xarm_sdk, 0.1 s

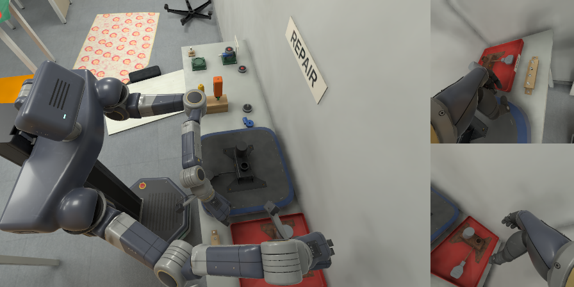R 677 -319 360, 0 1 -100, 98 21 0, 88, tips 15 -5 124, 20 98 126, 4 98 125, -13 99 122, -28 99 105. L 458 -185 114, 2 -3 -100, -74 67 -4, 10, tips 18 -29 106, 18 -65 107, 6 -44 74, -10 -40 66, -22 -39 60. Base. Camera 460 -374 1039, 0 49 -87, 100 -3 -2
right.set_servo_cartesian([677.3, -319.4, 360.3, -179.9, -0.4, 102.1])
right.set_gripper_position(781)
right.move_thumb(15.4, -5.1, 124.2)
right.move_index(20.5, 97.8, 125.5)
right.move_middle(3.7, 98.5, 125.1)
right.move_ring(-12.8, 98.9, 121.7)
right.move_little(-27.8, 98.9, 105.2)
left.set_servo_cartesian([457.5, -185.2, 113.5, -177.9, -0.2, -132.0])
left.set_gripper_position(92)
left.move_thumb(17.5, -29.2, 106.2)
left.move_index(17.7, -65.3, 107.4)
left.move_middle(6.0, -43.7, 74.3)
left.move_ring(-9.8, -40.1, 65.8)
left.move_little(-21.6, -38.9, 59.5)
base.move(0.0, 0.0, 0.0)

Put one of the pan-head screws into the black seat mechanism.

right.set_servo_cartesian([677.3, -319.3, 360.3, -179.8, -0.3, 102.1])
right.set_gripper_position(782)
right.move_thumb(15.3, -5.1, 124.2)
right.move_middle(3.7, 98.4, 126.0)
right.move_ring(-12.7, 99.1, 121.7)
right.move_little(-27.9, 98.7, 106.2)
left.set_servo_cartesian([451.9, -225.5, 83.7, -177.3, 0.0, -132.5])
left.move_thumb(17.6, -28.9, 106.3)
left.move_index(17.6, -65.4, 107.4)
left.move_middle(5.9, -43.9, 74.8)
left.move_ring(-9.8, -39.5, 66.0)
left.move_little(-21.4, -39.0, 59.5)
